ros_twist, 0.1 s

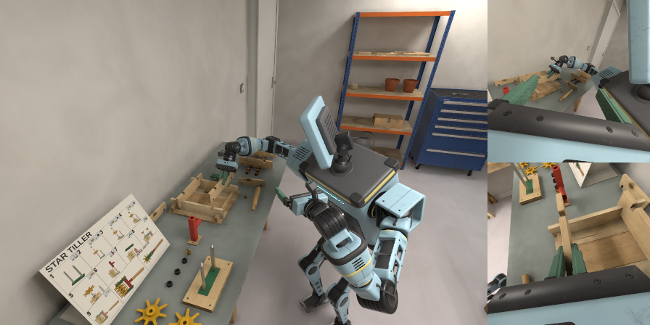R 495 -454 152, 59 45 -67, 61 -80 0, 13. L 454 69 407, -18 -98 -7, -98 19 -3, 110. Base. Camera 977 642 927, -43 -76 -48, -87 50 -1

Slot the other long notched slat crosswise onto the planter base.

right_twist: {linear: {x: 0.031, y: 0.030, z: -0.075}, angular: {x: 0.01, y: -0.01, z: 0.10}}
right_gripper: {position: 0.000}
left_twist: {linear: {x: 0.000, y: 0.000, z: 0.000}, angular: {x: 0.00, y: 0.00, z: 0.00}}
left_gripper: {position: 0.110}
cmd_vel: {linear: {x: 0.000, y: 0.000}, angular: {z: 0.00}}
